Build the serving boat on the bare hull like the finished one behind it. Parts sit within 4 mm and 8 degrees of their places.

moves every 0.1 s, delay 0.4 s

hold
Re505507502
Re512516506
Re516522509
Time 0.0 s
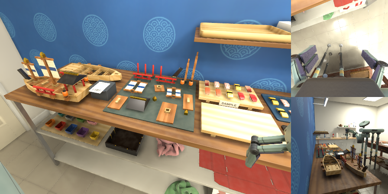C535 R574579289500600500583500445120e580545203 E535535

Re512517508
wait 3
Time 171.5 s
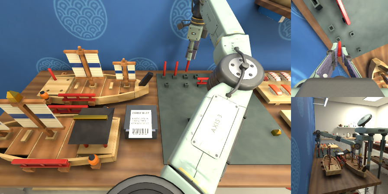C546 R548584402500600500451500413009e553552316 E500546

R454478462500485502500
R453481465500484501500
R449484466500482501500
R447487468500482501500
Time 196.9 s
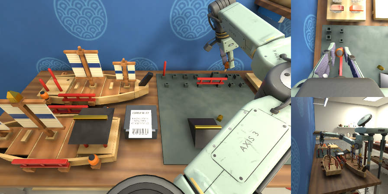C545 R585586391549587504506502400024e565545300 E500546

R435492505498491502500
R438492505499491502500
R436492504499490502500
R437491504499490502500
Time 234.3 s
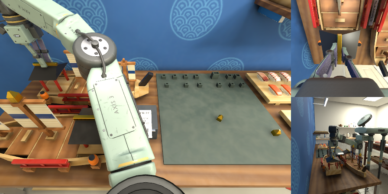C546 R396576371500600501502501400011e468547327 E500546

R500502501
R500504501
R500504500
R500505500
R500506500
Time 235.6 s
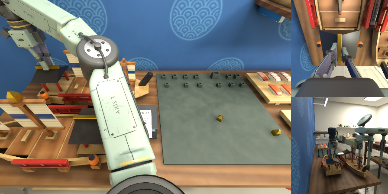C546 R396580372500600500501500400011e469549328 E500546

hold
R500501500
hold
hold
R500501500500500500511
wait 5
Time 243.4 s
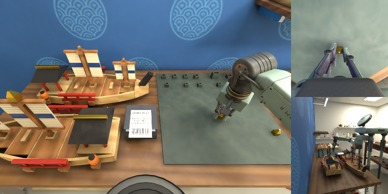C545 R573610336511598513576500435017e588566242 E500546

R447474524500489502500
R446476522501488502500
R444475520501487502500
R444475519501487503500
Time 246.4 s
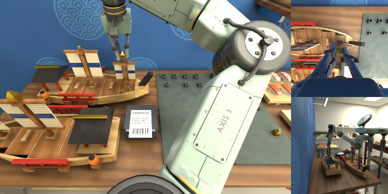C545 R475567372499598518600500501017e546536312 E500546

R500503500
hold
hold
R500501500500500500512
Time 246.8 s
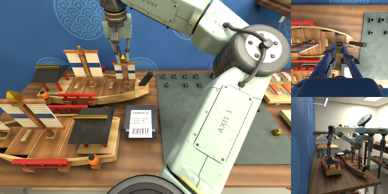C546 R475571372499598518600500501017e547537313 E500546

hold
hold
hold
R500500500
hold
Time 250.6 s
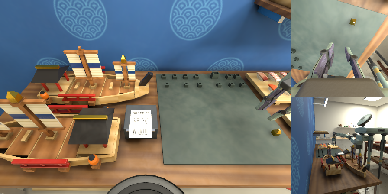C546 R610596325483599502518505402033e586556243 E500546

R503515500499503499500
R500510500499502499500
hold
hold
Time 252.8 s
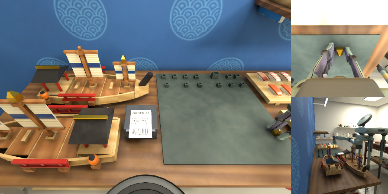C546 R623616321483598500501500400024e588565243 E500546

hold
R500493500
R498485501
R492478502
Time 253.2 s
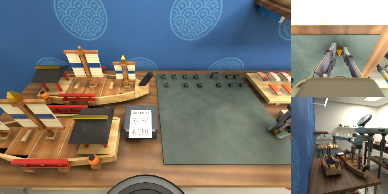C546 R623616321483598500501500400017e588565243 E500546

R484475504
R468473509
R454475513
R444477516
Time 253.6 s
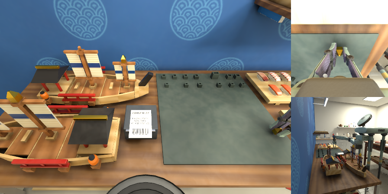C545 R622612321483598500501500400017e588562243 E500546

R440480517e495483499
R438482517
R437483516
R438483516
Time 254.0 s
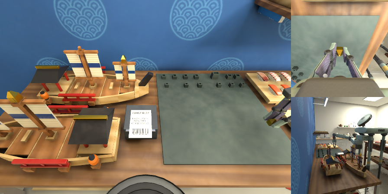C545 R607601325483599500501500400017e586556241 E500546

R439482516
R438482515e494482516
R439483514e496490520
R437483515e498497527
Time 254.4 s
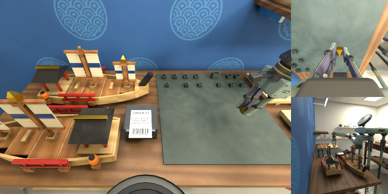C545 R580593331484599500501500400017e584549244 E500546

R438484514e497496530
R437484514e497499536
R439485513e493496537
R437486513e489493540
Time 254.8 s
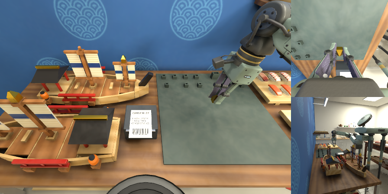C545 R553585337483599500501500400017e582544253 E500546

R437487513e487495543
R437488512e484498546
R436488513e479499549
R438488513e475499549
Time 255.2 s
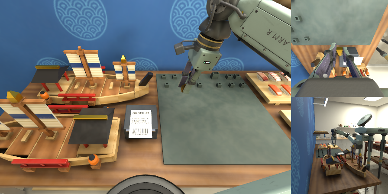C546 R526579343483599499501500400017e578541269 E500546

R439488513e470499549
R438486515501499501500e464498549
R440485517e460499547
R440482518e454493541
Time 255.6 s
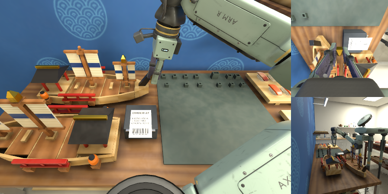C546 R498573348483599499501499400017e569539290 E500546

R444479520e451488533
R446474524e445494534
R450472526e443494528
R454474529
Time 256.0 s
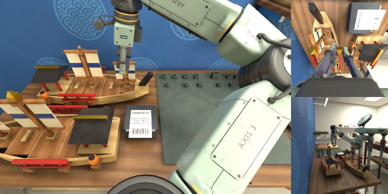C546 R471567354483598499502499400017e550538310 E500546

R461477528
R473487522
R485499515
R495506508
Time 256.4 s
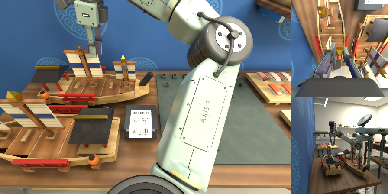C546 R448555363483598498502499400017e525534322 E500546

R498507503
R500505501
hold
hold
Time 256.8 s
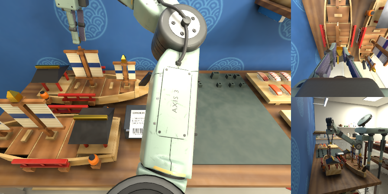C546 R437552371483598499502500400017e513533325 E500546

hold
hold
R500501501500501500500
R500503502
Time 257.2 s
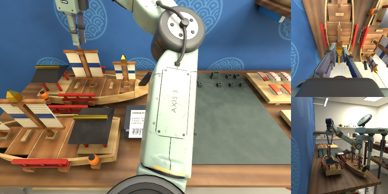C546 R437553372482598500502500400017e514533325 E500546

R500504501
R500505500
R500508500
R500511500
R500510500
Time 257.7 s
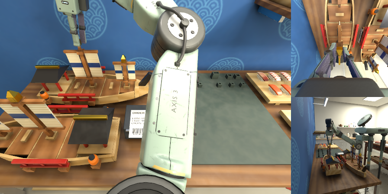C546 R437554372482598500501500400017e514534325 E500546

R501506500
hold
R500502501
hold
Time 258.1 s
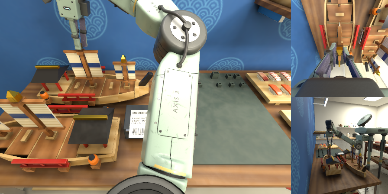C546 R437558372482598500501500400017e516535326 E500546

hold
R500502500500500500511
hold
hold
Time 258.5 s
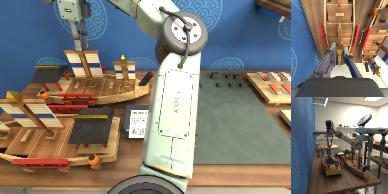C545 R437558372482598500501500400017e516536326 E500546

hold
R500498500
R501493500
R503486500
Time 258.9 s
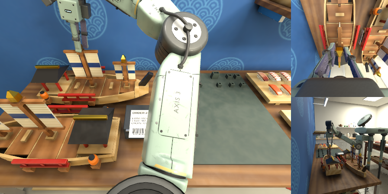C546 R437559372482598500501500400029e516536326 E500546

R504477500
R505470499500500500540
R506472494500500500540
R506478487500500500540
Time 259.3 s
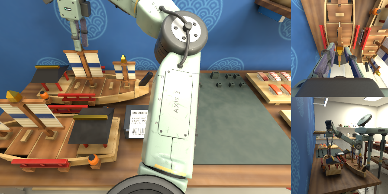C546 R438556372482598500501500400029e515535325 E500546

R508484478500500500538
R509488471
R509492474
R507495481
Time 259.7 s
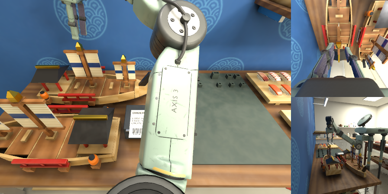C546 R440545370482598500501500400039e514529322 E500546

R503498490
R501500497
hold
hold
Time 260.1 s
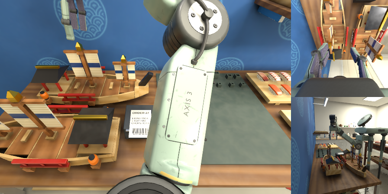C545 R444541359482598500501501400070e521527319 E500546

hold
hold
hold
hold
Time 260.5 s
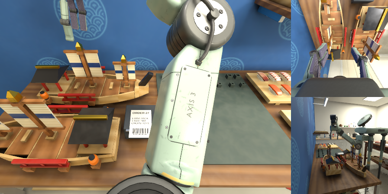C546 R444540358482598500501500400070e522527319 E500546

hold
hold
hold
hold
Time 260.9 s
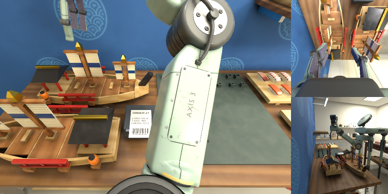C546 R444541358482598500501500400070e522527319 E500546

hold
hold
hold
hold
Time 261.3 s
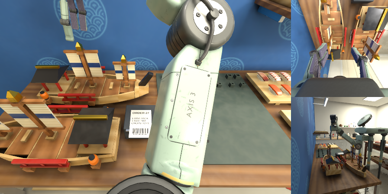C546 R444541358482598500501500400070e522527319 E500546

done
